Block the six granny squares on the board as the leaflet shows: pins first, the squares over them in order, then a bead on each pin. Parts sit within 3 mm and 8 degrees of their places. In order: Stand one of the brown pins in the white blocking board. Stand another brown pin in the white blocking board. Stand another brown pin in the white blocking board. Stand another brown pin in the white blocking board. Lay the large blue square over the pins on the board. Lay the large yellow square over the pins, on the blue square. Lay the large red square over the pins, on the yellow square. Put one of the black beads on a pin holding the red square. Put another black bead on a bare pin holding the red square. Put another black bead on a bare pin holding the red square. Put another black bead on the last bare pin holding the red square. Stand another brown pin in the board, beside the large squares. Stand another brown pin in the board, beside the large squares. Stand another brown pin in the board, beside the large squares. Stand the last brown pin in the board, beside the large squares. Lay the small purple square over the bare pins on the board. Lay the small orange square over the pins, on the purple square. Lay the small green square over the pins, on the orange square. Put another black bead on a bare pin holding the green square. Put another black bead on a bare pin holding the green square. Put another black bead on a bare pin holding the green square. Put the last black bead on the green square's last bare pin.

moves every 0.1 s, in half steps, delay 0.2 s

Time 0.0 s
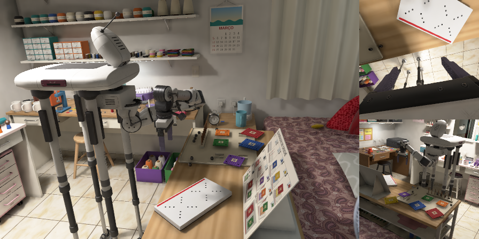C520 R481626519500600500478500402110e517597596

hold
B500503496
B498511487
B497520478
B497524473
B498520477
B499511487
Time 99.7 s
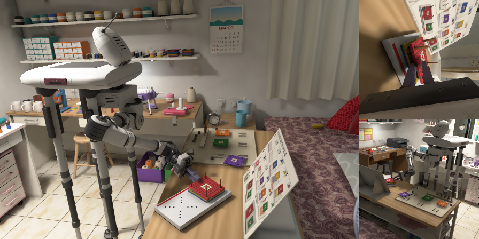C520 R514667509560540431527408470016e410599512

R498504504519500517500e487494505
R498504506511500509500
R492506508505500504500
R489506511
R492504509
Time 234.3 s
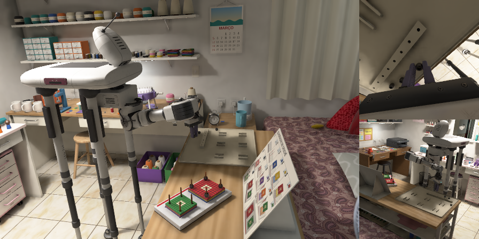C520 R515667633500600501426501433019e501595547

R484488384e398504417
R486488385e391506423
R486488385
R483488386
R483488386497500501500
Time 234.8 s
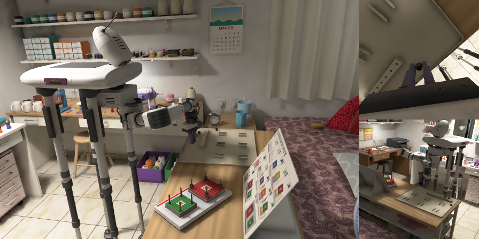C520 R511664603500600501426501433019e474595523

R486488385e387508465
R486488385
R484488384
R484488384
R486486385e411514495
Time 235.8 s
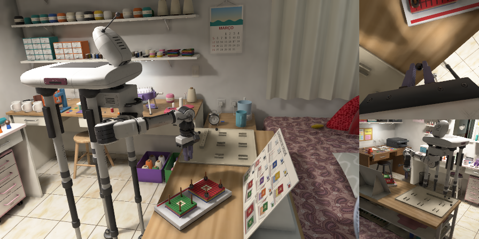C520 R504657542500600501426501433019e420603509

R486488385e467506506
R486488385e481502505
R486488385
R484486384
R486488385e500500500
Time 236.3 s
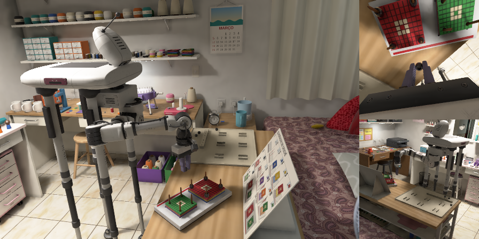C520 R500654512500600501426501433019e410605511

R486488385497500501500e507498499
R486490385e517498496
R486494385e524498495
R486496390e528498495
R490504411
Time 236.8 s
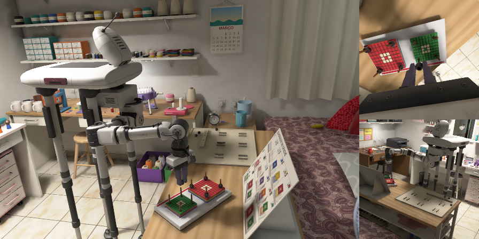C520 R496651481500600501426501433019e411606511

R494510437
R498510469
R500504489
hold
R502500501
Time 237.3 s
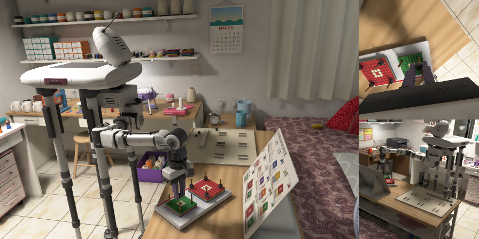C520 R494652464500600500426500433019e416607509

hold
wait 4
R501512503
R501524503
R499528502
R499524502
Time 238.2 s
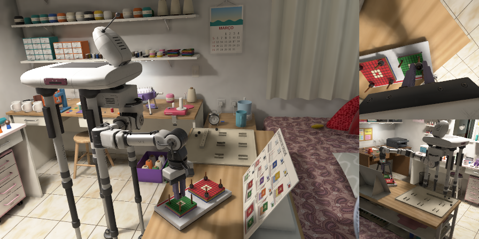C520 R494653464500600500426500433019e416608509

R499526502
R500530500e496506500
R500536500e496508500
R500538500e499518497
R500534500e499520497
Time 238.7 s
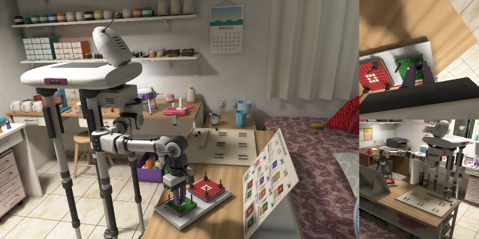C520 R494661464500600500426500433019e415611509

R500526500
R500514500
hold
hold
hold
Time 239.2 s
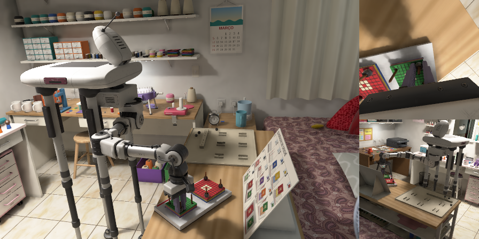C520 R494668464500600500426500433019e415615509

R500500500500500500514
hold
hold
hold
hold
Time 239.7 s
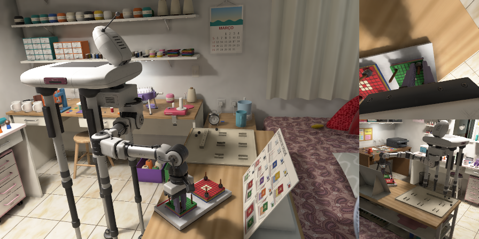C520 R494668464500600500426500433022e415615509

hold
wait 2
R499476502
R500450504
R503434514
R506434533e496466505
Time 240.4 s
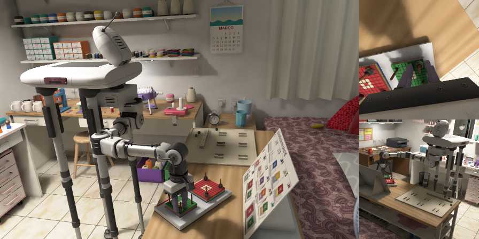C520 R494665464500600500426500433033e415614509

R509448565e483466508
R513462592500500500504e479474508
R515478607e477486508
R516488611e482490506
R516496611e490490504
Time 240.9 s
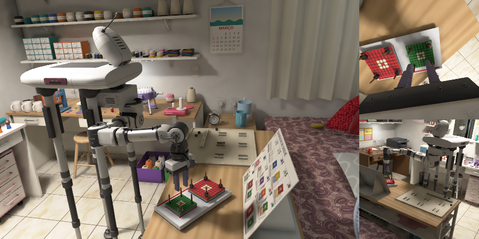C520 R496651480500600499426500433033e412606510

R516500611503500499497e495494502
R515502613e502496501
R517504614e509494499
R517506614502500501507e519494497
R517506612e526492496
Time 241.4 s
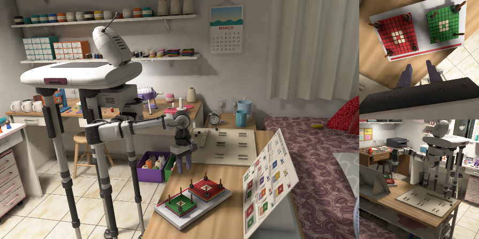C520 R500650509501600499426500433037e409604511

R517508612e533492494
R515510613e537490494
R516510611e545486495
R516510611503500499500e554488497
R516512611e564486499
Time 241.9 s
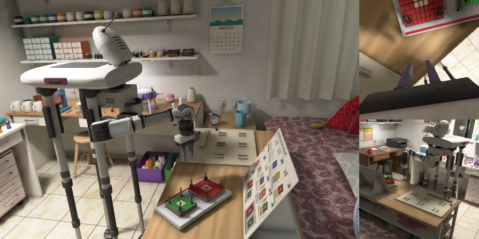C520 R504652539500600500426500433034e416601510

R516512611
R516512611
R516512611
R516512611e595478517
R516510611e600474525
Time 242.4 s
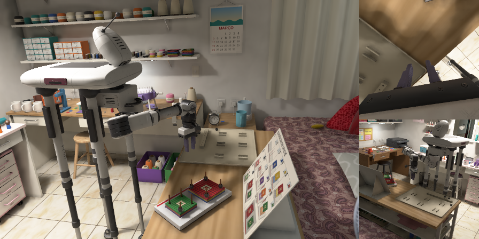C520 R507655568500600500426500433034e435597510

R516510611e607478535
R516512611e608482542
R516512611e614504544
R516512611e618524550
R516512611503500499500
